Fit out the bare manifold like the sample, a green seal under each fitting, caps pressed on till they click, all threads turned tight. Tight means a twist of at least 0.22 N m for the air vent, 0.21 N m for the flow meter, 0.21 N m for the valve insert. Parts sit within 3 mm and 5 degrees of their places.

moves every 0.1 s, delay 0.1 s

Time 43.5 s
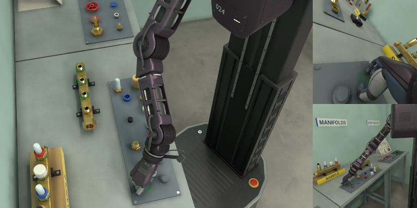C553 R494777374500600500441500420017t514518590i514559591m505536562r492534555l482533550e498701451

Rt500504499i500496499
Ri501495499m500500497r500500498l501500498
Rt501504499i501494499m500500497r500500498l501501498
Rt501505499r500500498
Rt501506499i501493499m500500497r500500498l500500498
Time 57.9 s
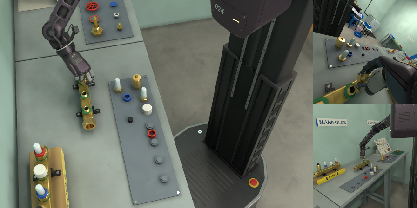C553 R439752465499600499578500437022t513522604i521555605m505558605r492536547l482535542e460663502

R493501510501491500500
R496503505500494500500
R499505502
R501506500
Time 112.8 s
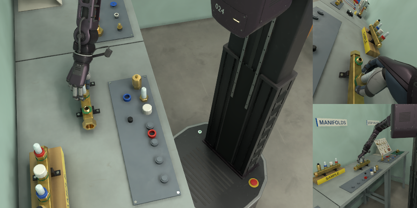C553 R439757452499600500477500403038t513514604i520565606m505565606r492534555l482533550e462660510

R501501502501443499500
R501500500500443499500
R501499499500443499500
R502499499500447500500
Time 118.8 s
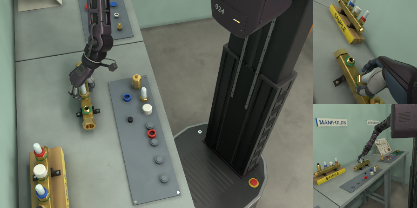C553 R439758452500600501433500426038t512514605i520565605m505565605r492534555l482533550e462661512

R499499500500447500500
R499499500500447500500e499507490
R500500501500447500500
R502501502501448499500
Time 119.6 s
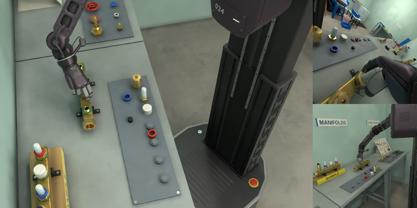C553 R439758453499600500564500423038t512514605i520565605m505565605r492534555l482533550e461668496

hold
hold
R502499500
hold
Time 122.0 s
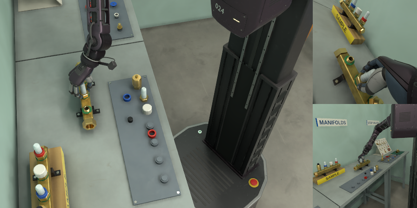C553 R439758453500600500416500445022t512521604i520556605m504557605r492534549l482534544e462663510

R500499498500553500500
R500499498500553500500e498513468
R500499498500553500500e497508462
R500500499501553500500t509526490i497486496m500488495r500501500l500501500e497502458
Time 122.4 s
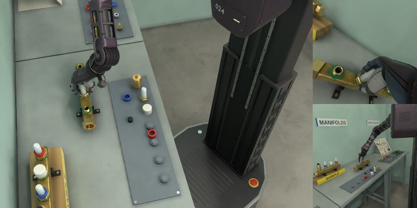C553 R439758453501600500404501527022t508522604i521556605m505557605r492534548l482534543e462670496

R500500500501554500500e497494453
R501499500501553500500t515526491e498490452
R501498499501542500500t518526491i497486495r499501499e500492464
R502498499500522500500t522526490
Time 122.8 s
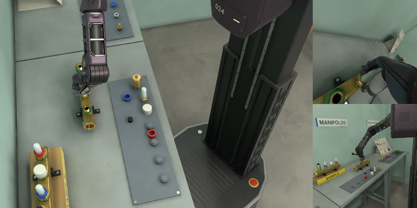C553 R439758453500600500441500581020t500523603i521555605m505557605r492535548l482535543e461668482

Rt516527491i496486495m499484494
hold
hold
R496499495500500500500t512517494i498488496m500494497r500500501
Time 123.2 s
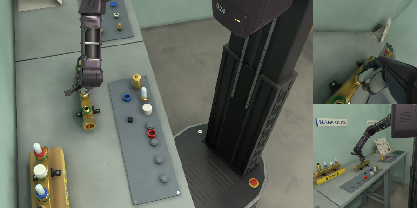C553 R440758454500600500458500591010t502530601i520555605m505550603r491536547l482535543e461667478

Rt511504500i499497499m500503500r500500503l500500501
Rt511489503i500507500m501512501r500498507l501499504
R496498496499498500500t511483503i500510500m501515502r500499505l501498506
R497496496499493500500t513483502i499510500m501513501
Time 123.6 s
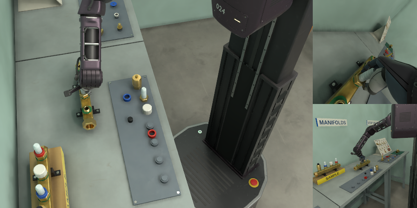C553 R440758454500600501458499591016t502528602i520557605m505555604r491535550l482534544e461667478

R499492498500487500500t512488501i500505500m500506501r500500502l500499503
R501486499500479500500t503497500m500501500
R502481500500471500500t499501500l500500501e493478516
R504477500499462501500t497503500r500500501e492472521
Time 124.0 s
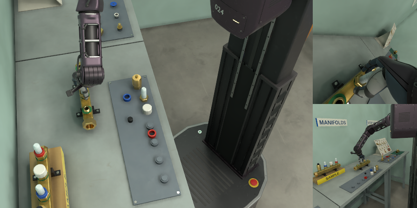C553 R438753452500600500438500579043t515511604i520566605m505566605r491534554l482533549e459661482

R505475501500457501500
R509476501500454502500e497480539
R513478501500454504500e503494551
R521483503499454509500e510509558
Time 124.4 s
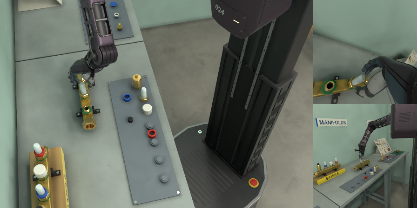C553 R440745453499600500407499536040t513513604i520566605m506566605r491534555l482533550e457653492

R529488505498457515500e515517556
R538495506498465520500e518527544
R546502506496471523500e521536534
R553509506497477517500e525540531
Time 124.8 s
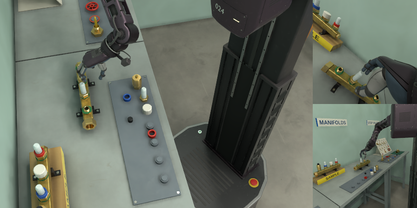C553 R451739455481598494405480475040t513513604i520566605m506566605r491534555l482533550e463660513

R556514507500481507500e528537529
R553518508506484494500e521522521
R550521506511485484500
R543522504512486481500
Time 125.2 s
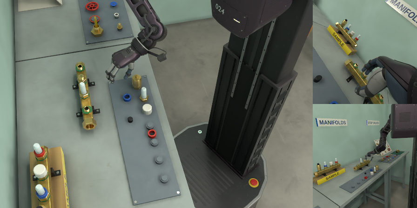C553 R476745458477597488420474446040t513513604i520566605m506566605r491534555l482533550e473674524

R535521502510488483500
R524518501507492488500
R515515501504495493500
R508511501
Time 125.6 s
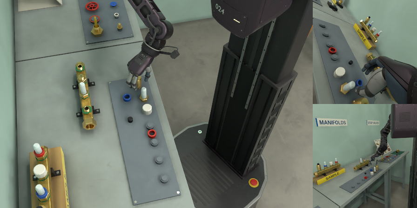C553 R488753459497600499426497433040t513513604i520566605m506566605r491534555l482533550e472675523

R503506500
R501503499
hold
hold
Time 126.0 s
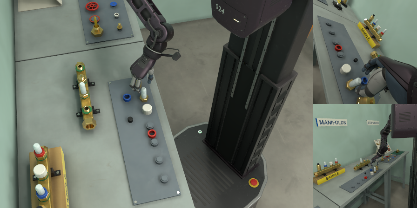C553 R490756460500600500427500432040t513513604i520566605m506566605r491534555l482533550e473677522

hold
R500505500
R500511500
R501517499
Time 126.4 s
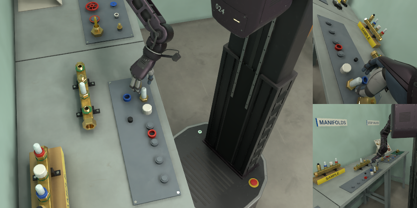C553 R490759460500600500427500432040t513513604i520566605m506566605r491534555l482533550e473678522

R501522499e501510491
R500524499
R500524499
R501520499
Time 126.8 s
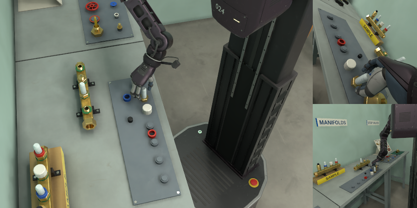C553 R490769460500600500427500432040t513513604i520566605m506566605r491534555l482533550e474683518

R501514500
R501508499
R500504499
hold
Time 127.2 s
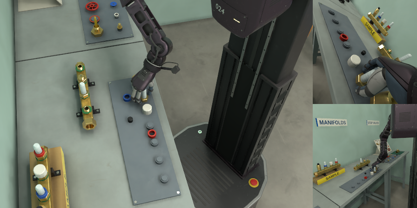C553 R490773460500600500427500432040t513513604i520566605m506566605r491534555l482533550e475685517

hold
R501500500
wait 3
Rt500505500i500495500m500495500
hold
Ri500495500m500495500
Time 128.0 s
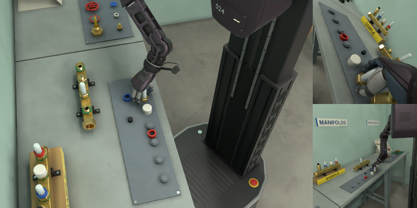C553 R490773460500600500427500432033t513516604i520562605m506562605r491534555l482533550e475685517

Rt500504500i500495500m500495500
Rt500504500i500495500m500495500
Rt500504500i500495500m500495500
Rt500501500i499500500m500499500
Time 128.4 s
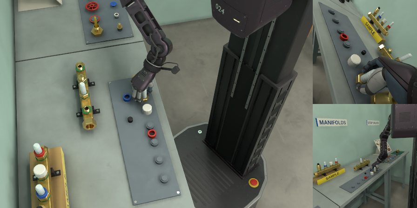C553 R490773460500600500427500432027t513519605i520558605m506558606r491534555l482533550e475685517

Rt500508498i499498499m500497498
Rt501515496i499495498m499494497r500500497l500500498
Rt501519495i499491498m499492497l501500498
Rt501517495
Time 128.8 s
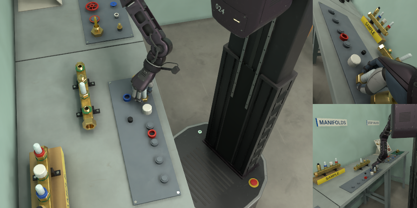C553 R490773460500600500427500432025t513521604i520558605m505558605r491534554l482533549e475685517

Ri499491498m500491497r500500498l501501498
Rr500500498
Rr500500498l500500498
hold
R500497499r500500498l500500498
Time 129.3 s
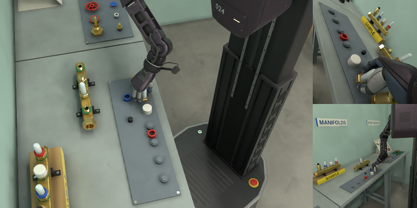C553 R490773460500600500427500432024t513521604i520557605m505557605r492534551l482533546e475685517

R500493499501499500500
R499485500501497500500
R497476501500495500500r500501498l500501499
R489470504500488500500e490468518
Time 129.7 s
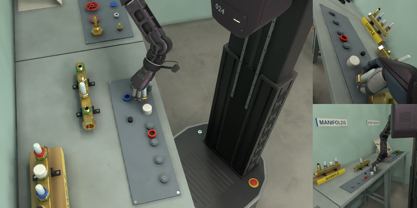C553 R490768460500600501429500429024t513521604i520557605m505557605r492534549l482533544e474681519

R476468510500480500500e491455526
R462471515500472500500e496448532
R453479520500467500500e501453529
R448485522500465500500r500501499l500501499e501462519
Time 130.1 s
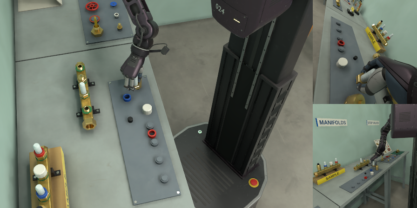C553 R478756465499600501455500411024t513521604i520557605m505557605r492535548l482534544e472662530

R446489522500464499500
R445491521499464499500e492483493
R443493521499463500500e492498488
R449496522501465500500e491510482
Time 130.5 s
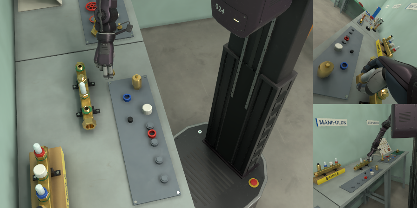C553 R455752474499600499505499400024t513521604i520557605m505557605r492536547l482535543e469655530

R455498521501469500500e488515474
R465499515501475500500
R474500510501480500500
R481501507500485500500
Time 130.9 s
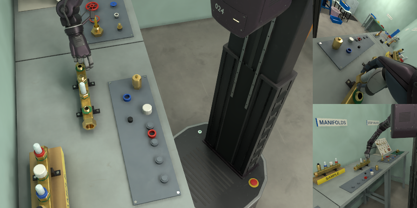C553 R437752482499600500546500411024t513521604i520557605m505557605r492536547l482535543e465661518

R488503505500489500500
R494504503500493500500
R498505501
R501506500501499500500
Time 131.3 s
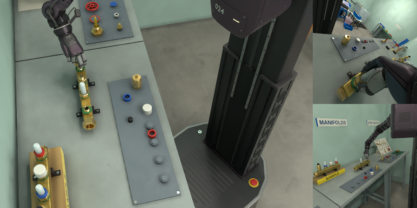C553 R431753484500600499558499419024t513521604i520557605m505557605r492536547l482535543e464666512

R502505499
R502505499
R501504500
R501504500
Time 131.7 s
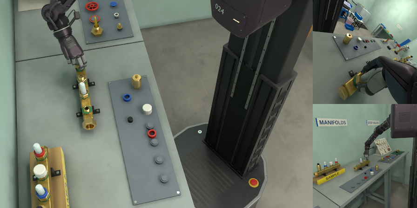C553 R432756484500600500559500419024t513521604i520557605m505557605r492536547l482535543e464668510

R501503500
R501503500
hold
hold
